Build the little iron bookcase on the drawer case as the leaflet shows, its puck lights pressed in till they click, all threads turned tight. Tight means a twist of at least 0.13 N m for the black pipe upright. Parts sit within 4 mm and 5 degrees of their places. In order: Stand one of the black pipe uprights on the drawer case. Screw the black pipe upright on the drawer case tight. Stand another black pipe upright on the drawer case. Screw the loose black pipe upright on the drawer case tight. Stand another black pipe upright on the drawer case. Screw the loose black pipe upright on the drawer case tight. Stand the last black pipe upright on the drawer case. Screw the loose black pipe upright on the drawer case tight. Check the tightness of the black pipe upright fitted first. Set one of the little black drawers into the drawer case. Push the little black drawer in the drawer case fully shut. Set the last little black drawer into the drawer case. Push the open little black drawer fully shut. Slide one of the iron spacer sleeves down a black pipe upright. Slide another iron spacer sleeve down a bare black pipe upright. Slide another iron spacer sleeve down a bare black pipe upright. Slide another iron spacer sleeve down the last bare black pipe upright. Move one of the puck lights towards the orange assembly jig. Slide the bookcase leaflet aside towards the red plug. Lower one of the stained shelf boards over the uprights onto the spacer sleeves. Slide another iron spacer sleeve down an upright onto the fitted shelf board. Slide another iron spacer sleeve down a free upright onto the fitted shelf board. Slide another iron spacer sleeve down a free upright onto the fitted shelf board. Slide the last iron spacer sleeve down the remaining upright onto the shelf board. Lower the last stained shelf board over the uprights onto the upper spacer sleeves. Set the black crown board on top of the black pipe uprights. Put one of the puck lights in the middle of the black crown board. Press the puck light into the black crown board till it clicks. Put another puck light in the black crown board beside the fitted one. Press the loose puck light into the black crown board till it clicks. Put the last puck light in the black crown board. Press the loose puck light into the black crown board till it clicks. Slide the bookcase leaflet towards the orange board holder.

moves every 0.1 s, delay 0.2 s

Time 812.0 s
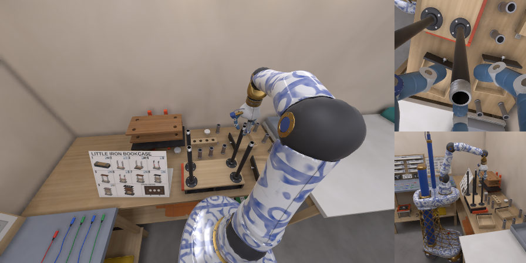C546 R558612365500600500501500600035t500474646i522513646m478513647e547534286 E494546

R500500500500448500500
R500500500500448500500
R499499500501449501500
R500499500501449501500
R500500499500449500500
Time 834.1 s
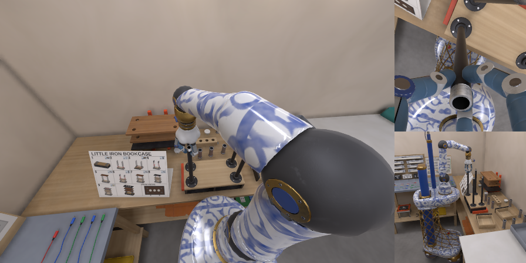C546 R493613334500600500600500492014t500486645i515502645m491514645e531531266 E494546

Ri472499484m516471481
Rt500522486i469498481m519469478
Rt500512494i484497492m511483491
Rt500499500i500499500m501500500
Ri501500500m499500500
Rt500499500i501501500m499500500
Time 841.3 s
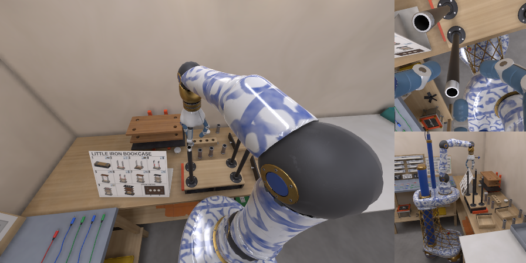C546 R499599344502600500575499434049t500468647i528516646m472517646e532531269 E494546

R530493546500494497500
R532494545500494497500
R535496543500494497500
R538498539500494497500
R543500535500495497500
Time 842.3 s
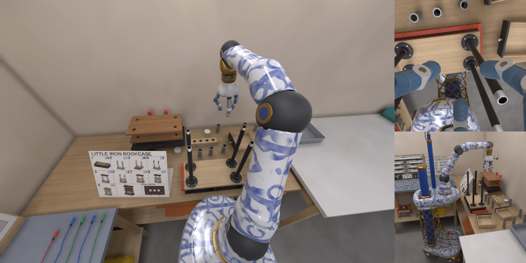C546 R541596384511599499586490451049t500468647i528516646m471517646e545541304 E494546

R552514493500497498500
R551517490500497498500
R550519489500497498500
R548522488500496498500
R543526489499495497500e515501494
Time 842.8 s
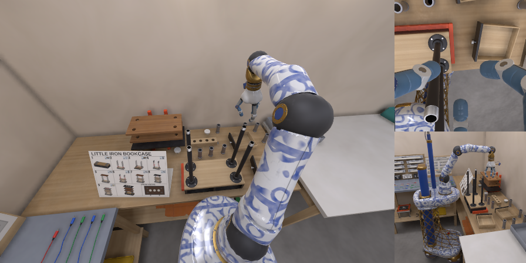C546 R570604381514599499589487456049t500468647i528516646m471517646e553542301 E494546

R539531490499495497500
R533535491499495497500
R528539491499495497500
R522541492500494497500
R517543493499494497500
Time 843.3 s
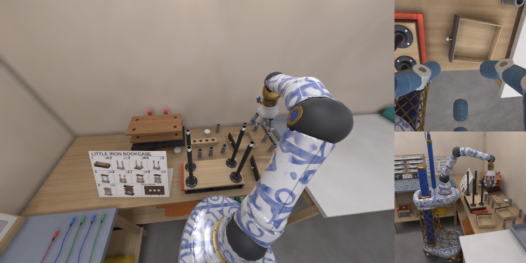C546 R591621376519598498592482465049t500468647i528516646m471517646e561543299 E494546

R512544494499493496500
R507543495499493496500e509508508
R503544495499494497500
R501544496499494497500
R499544497499494497500
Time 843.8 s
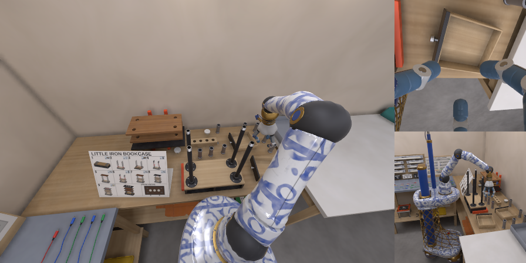C546 R599645372525597499594476477049t500468647i528516646m471517646e566546303 E494546

R499545496498494497500
R499544496498494497500
R499544496499494497500e504517519
R499544496499494497500e504519520
R499538497499494497500e500518519
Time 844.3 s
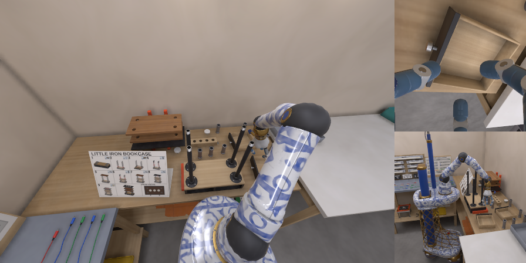C546 R599670370530595498595470488049t500468647i528516646m471517646e568554312 E494546

R499529497499496497500e498514516
R499517498499498498500e498509510
hold
hold
hold
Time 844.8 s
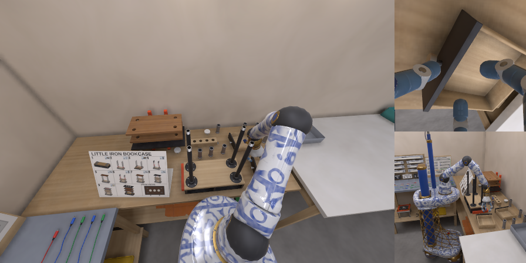C546 R599686369534594498594466496049t500468647i528516646m471517646e569563321 E494546

hold
R501504501
R502508502
R502514503
R503519504
R503520503
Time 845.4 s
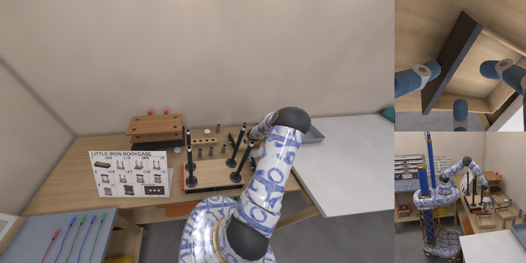C546 R600687370534594498594466496049t500468647i528516646m471517646e569564322 E494546

R503519501
R503514500
R502509500
hold
hold
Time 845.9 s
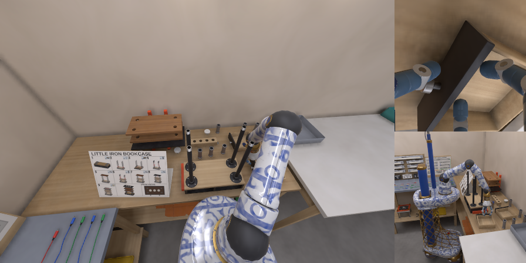C546 R601697371534594498594466496049t500468647i528516646m471517646e570571327 E494546

hold
Rt500505500i496498500m503498500
hold
Rt500505500m503498500
Rt500505500i496498500m503498500
Rt500505500i496498500m503498500
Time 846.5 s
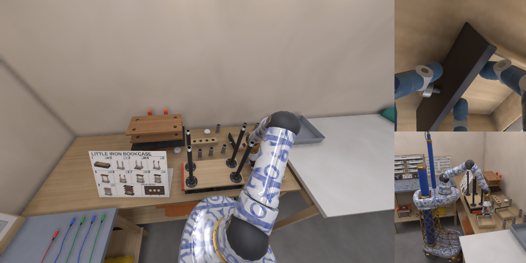C546 R601698371534594498594466496044t500471647i526515646m473516646e570572328 E494546

Rt500505500m503498500
Rt500505500i496498500m503498500
Rt500505500i496498500m503498500
Rt500505500i496497500m504498500
Rt500505500i496497500m504498500
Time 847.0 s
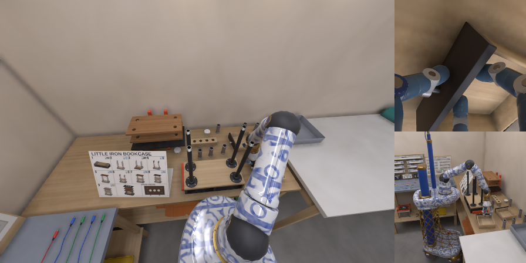C546 R602698371534594498594466496033t500479647i521513646m477513646e570572328 E494546

Rt500500499i496497500m504497500
Rt500499500i495496500m504497500
Ri495496500m504496500
Ri494496499m505496500
Ri494495499m505496500
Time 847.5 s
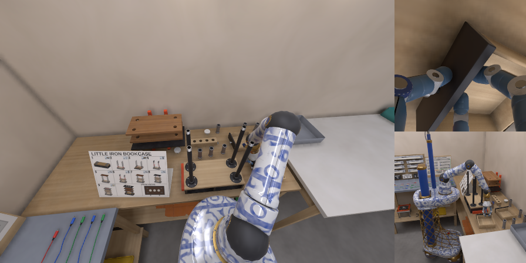C546 R601698371534594498594466496025t500481647i517511647m482512647e570572328 E494546

Ri494495499m506496499
Rt500501499i494495499m506495499
Ri493495498m506495498
Ri493494498m506495499
Ri493494499m506495499
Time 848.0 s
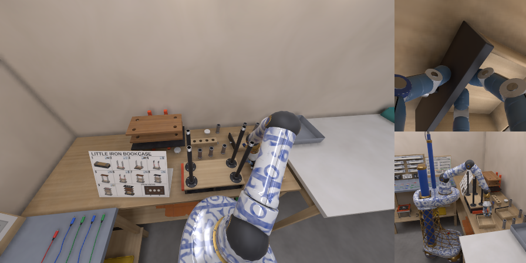C546 R602698371534594498594466496018t500479647i511508648m487509648e570572328 E494546

Rm506495499
Rt500502499m506494498
Rt500514494i482487487m517488488
Rt500527486i469480471m530481473
Rt500535477i462476455m537476458
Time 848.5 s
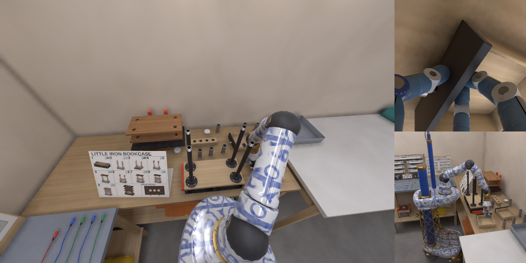C546 R602698371534594498594466496012t500478647i507506649m492507648e570572328 E494546

R500500500i463476457m536477460
Rt500534478
hold
hold
hold
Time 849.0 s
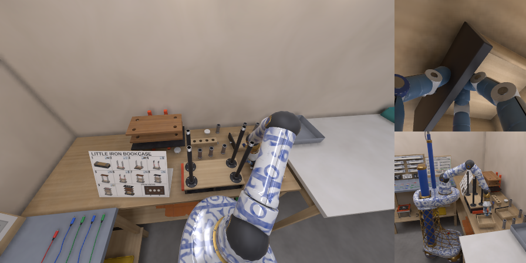C546 R601698371534594498594466496006t500480646i504505647m495505646e570572328 E494546

R500496500500500500500
R500491500500500501500
R501482498501500502500
R503472496500499503500
R505465490500497503500e509475473
R508461481500494501500e507470467
R512459474499492500500e502468464
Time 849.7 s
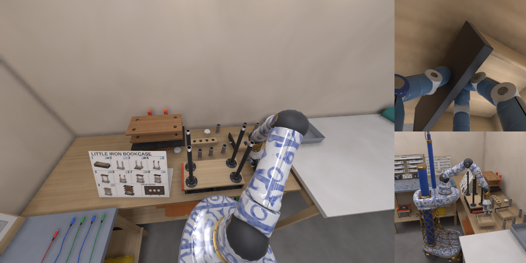C546 R602691370531595499595469496007t500480646i504505647m494505646e572567323 E494546

R513459471499491499500e498468462
R513460470499490499500
R514461470499488499500
R514466472500485498500
R513474478500483498500
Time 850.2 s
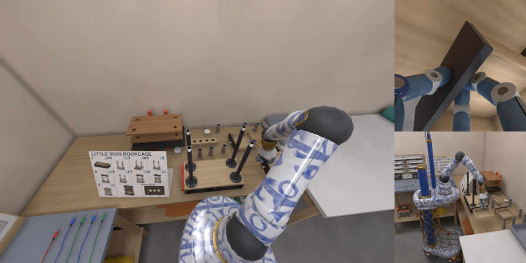C546 R607670357530595504595470510006t500480646i504505647m495505646e573550303 E494546

R511481483499483498500
R510487488500483498500
R508491491500483498500
R507494493500483498500i464476459
R507496494501483498500
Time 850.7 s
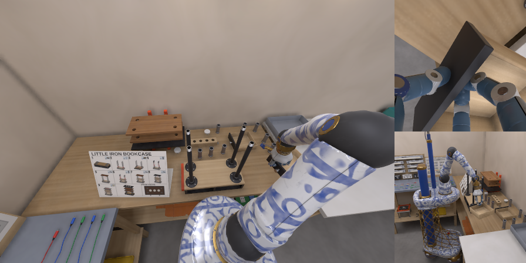C546 R614657346531594514586467539006t500480646i504505647m494505646e569541286 E494546

R507498496501482498500
R506499496501482498500
R505500497501483498500
R506500498501483498500
R506501498502483498500
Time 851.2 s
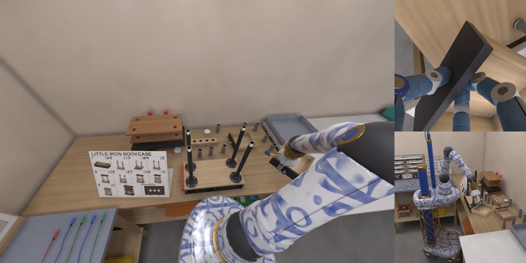C546 R617656343527593524568464564006t500480646i504505647m495505646e572540278 E494546

R506501497502483499500
R506500497502483499500e521511474
R506499498502485498500
R504499498502489499500
R502500499501493499500
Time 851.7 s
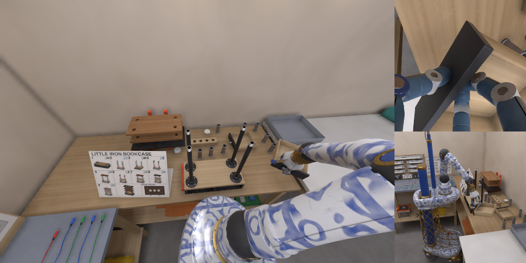C546 R620656342520592534543461581006t500480646i504505647m495505646e581544268 E494546

hold
R500499500
hold
hold
hold
